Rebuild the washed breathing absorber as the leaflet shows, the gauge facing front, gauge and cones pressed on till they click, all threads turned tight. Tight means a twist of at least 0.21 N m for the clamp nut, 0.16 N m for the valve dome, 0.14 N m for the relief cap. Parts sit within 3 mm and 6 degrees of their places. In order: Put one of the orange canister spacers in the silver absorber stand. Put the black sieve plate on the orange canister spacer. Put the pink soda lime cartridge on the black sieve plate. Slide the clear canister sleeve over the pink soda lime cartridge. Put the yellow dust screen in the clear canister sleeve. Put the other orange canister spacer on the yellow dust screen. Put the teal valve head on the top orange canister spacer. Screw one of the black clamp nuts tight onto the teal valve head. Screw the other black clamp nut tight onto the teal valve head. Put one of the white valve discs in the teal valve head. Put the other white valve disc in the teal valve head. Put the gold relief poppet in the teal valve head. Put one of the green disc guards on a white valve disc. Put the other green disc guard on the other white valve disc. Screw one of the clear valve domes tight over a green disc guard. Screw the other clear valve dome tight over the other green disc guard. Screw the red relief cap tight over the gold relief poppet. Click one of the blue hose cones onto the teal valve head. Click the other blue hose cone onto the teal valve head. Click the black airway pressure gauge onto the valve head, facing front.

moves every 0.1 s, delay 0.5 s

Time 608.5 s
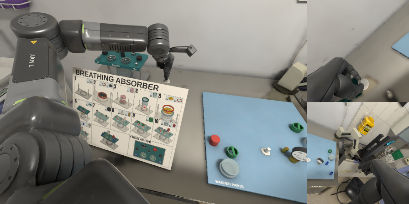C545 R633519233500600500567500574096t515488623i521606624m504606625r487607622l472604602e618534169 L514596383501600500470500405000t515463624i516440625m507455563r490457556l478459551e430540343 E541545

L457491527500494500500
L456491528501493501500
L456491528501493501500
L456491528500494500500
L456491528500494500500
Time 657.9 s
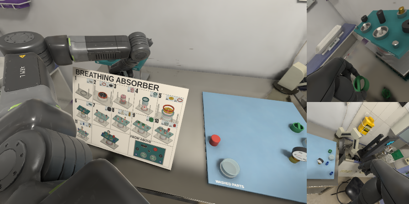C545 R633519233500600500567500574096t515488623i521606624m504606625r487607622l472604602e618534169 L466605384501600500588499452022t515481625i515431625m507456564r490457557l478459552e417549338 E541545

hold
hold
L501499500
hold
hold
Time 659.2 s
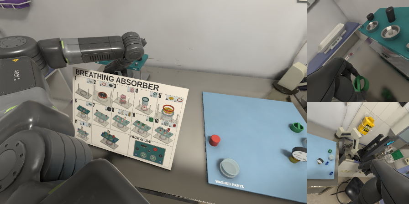C545 R633519233500600500567500574096t515488623i521606624m504606625r487607622l472604602e619534169 L462605384500600500589500454022t515481625i515431625m507456564r490457557l478459552e415550337 E541545

B544474502
B535479501
B524486500
Lt499492499 B511493500
hold
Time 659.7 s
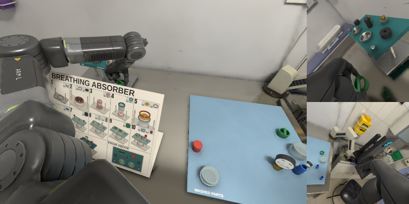C545 R634520233500600500567500574096t515488623i521606624m504606625r487607622l472604602e618534169 L462605384500600500589500454022t515481625i515431625m507456564r490457557l478459552e415550337 E541545

hold
hold
hold
hold
hold
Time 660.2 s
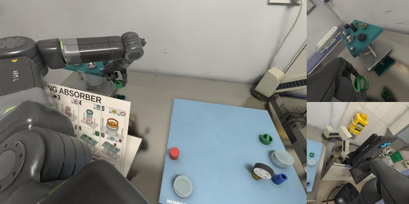C545 R632520232499600500567500574096t515488623i521606624m504606625r487607622l472604602e616534168 L460605383499600500589501454022t515481625i515431625m507456564r490457557l478459552e411551335 E541545

hold
hold
hold
L493493503500498500500
L486486508500496500500
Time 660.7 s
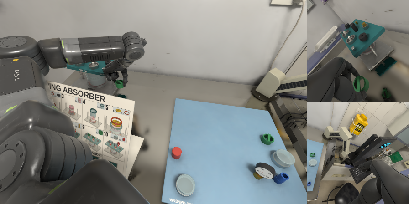C545 R633519233500600500567500574096t515488623i521606624m504606625r487607622l472604602e618534169 L462605384500600500589500454022t514481625i515431625m507456564r490457557l478459552e415550337 E541545

L476478514500494500500t501491498i501507499
L467473519500492500500
L462471522500491500500
L461470522500490500500e496495495
L461470522501490500500e498490497
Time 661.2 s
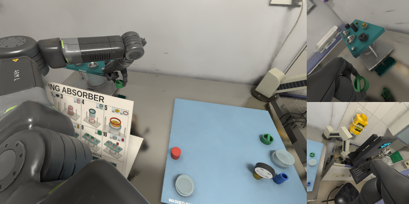C545 R633519233500600500567500574096t515488623i521606624m504606625r487607622l472604602e618534169 L461604384500600500589500455022t514481625i515431625m507456564r490457557l478459552e414550336 E541545

L462469522501490501500e501487499
L462469522500490501500e505486502
L461470523500490501500e509486505
L462471523501490501500e511485505
L461472523501490501500e516483508
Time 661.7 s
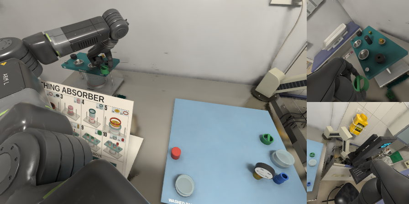C545 R633519233500600500567500574096t515488623i521606624m504606625r487607622l472604602e618534169 L443591394501600500595499469022t514480624i515430626m507456564r490457557l478459552e410550333 E541545

L463480522501491501500e519483510
L466491521501492501500
L472508517501495501500
L479524513
L487534508500499501500
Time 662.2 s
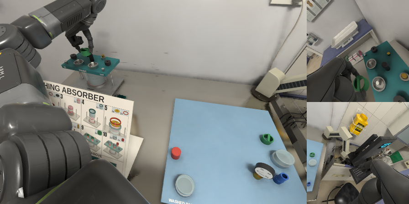C545 R633519233500600500567500574096t515488623i521606624m504606625r487607622l472604602e618534169 L422575407501600500599499487022t514480624i515430626m507456564r490457557l478459552e413543335 E541545

L495536504
L499530501
L500521500501500500500t501493499
L501510499
hold
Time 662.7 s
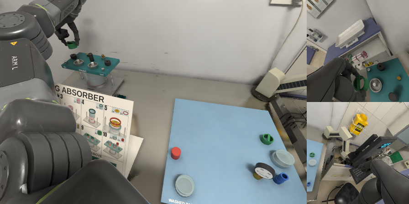C545 R633519233500600500567500574096t515488623i521606624m504606625r487607622l472604602e618534169 L405575417501600500600499499022t514480624i515430626m507456564r490457557l478459552e421539339 E541545

hold
hold
hold
hold
L502498499
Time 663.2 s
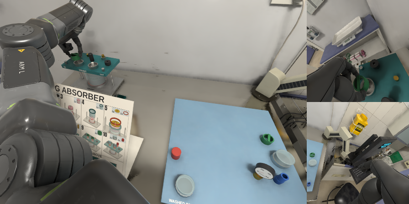C545 R633519233500600500567500574096t515488623i521606624m504606625r487607622l472604602e618534169 L404589418500600500600500500022t515480624i515430626m507456564r490457557l478459552e420544339 E541545

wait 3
L501500499
L501502500500501501500
L501503501501502501500
L501503501501502501500
L501504500500501501500
L501504499
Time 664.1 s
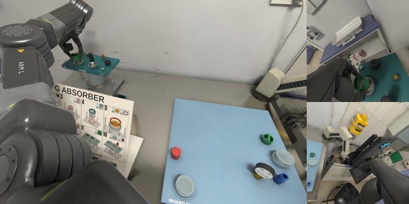C545 R633519233500600500567500574096t515488623i521606624m504606625r487607622l472604602e618534169 L404589418500600500600500500022t515480624i515430626m507456564r490457557l478459552e420544339 E541545

L501503499
L501503499
L501504500
L501504500
L501504499
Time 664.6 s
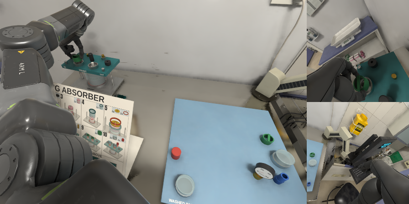C545 R633519233500600500567500574096t515488623i521606624m504606625r487607622l472604602e618534169 L404592419498600501600502497022t515480624i515430626m507456564r490457557l478459552e420545339 E541545

L501503499
L500502499
hold
hold
L501499499
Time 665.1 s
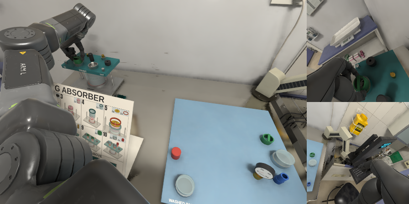C545 R633519233500600500567500574096t515488623i521606624m504606625r487607622l472604602e618534169 L404594419498600501600502497022t515480624i515430626m507456564r490457557l478459552e420546339 E541545

hold
Lt501496499i501504499
Lt501500500i500501500
Lt500501500i500499500
Lt500501500i500498500
L501493499t499502500i500498500
L501483499t499503500i500497500
L508475496500503500500t500508500i500490500m500501504r500500502l500501502
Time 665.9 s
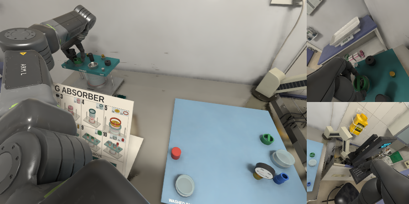C545 R633519233500600500567500574096t515488623i521606624m504606625r487607622l472604602e618534169 L404596419499600501600502497022t515480624i515430626m507456564r490457557l478459552e419547339 E541545

L520472491500507500500t500512500i500486499m500500506r500500504l500500503
L533478485500511500500t500509500i500489499m500501507r500502506l500501504
L542493481500515500500t500504500m500500506r500501504l500500503
L547504478500517500500i500499500
L550508478500518500500r500500502l500500502
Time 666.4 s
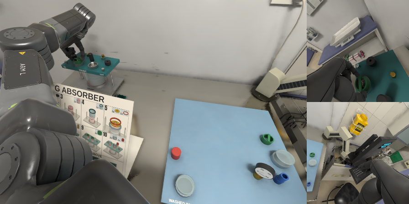C545 R633519233500600500567500574096t515488623i521606624m504606625r487607622l472604602e618534169 L404593419499600501600501497026t515483624i515427626m507456564r490457557l478459552e419546339 E541545

L551508478500518500500r500500502
L550508478499518500500
L549508479499518499500r500501501l501500501
L551508479499518499500r500501501e503494501
L550508478499518500500e507493505
